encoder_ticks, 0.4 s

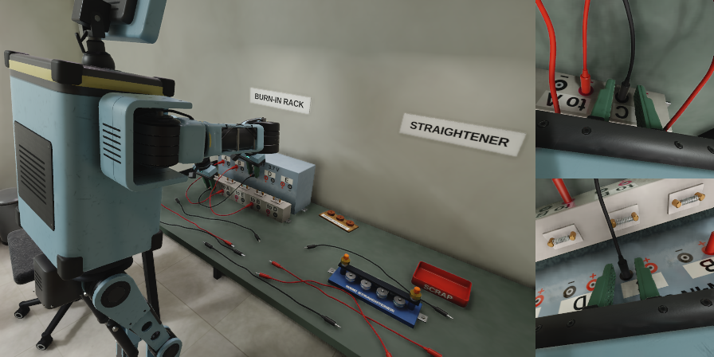R joints 93 9 -100 63 -104 61 -120, 605 -26 137, 31 11 -94, 0 99 12, 28. L joints 93 27 -119 90 -119 53 -100, 513 155 38, 32 0 -95, -1 100 0, 28. Torso joints 509. Base. Camera -321 -797 641, 73 55 -40, 62 -78 7
3102,2151,908,2763,870,2744,683,28,3105,2358,695,3077,690,2650,908,28,509,0,0,2048

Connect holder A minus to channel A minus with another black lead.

3143,2196,907,2870,852,2793,817,28,3162,2387,713,3167,711,2721,972,28,509,0,0,2048
